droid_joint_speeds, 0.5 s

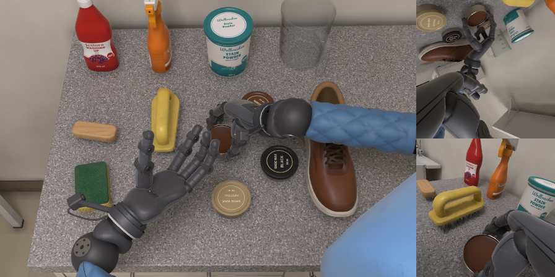R joints 11 33 -34 89 9 -43 71, 501 -252 30, 17 35 -92, 92 -39 2, 64, tips 16 7 124, 27 87 125, 6 88 124, -14 42 56. L joints 23 2 -35 64 126 -63 86, 451 -97 262, 15 -62 77, 19 79 59, 95, tips 17 9 123, 29 -102 125, 6 -103 125, -18 -102 121. Torso joints 604. Camera 95 163 932, 40 -37 -84, -70 -71 -2

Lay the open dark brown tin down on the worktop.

[0.00, -0.04, 0.00, -0.07, -0.03, 0.06, 0.00, 0.49, -0.001, -0.028, 0.004, 0.000, 0.017, 0.002, 0.000, 0.012, 0.002, 0.000, 0.000, 0.000, 0.00, 0.00, 0.00, 0.00, 0.00, 0.00, 0.00, 0.01, 0.000, 0.000, 0.000, 0.000, 0.000, 0.000, 0.000, 0.000, 0.000, 0.000, 0.000, 0.000, 0.000]
